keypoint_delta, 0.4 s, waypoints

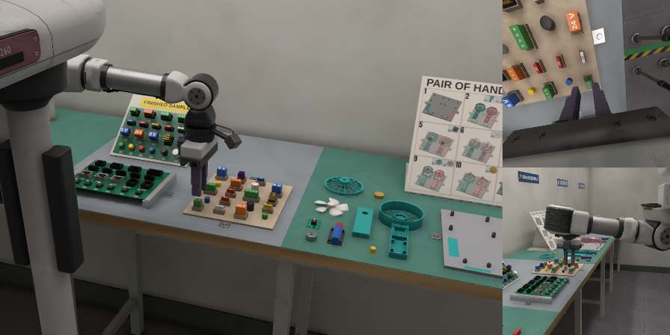R -90 568 1126, 0 100 0, -27 0 -96, 22. Camera 1427, 2 41 91, 100 -5 0

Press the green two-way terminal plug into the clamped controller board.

R499504497502501505500501497
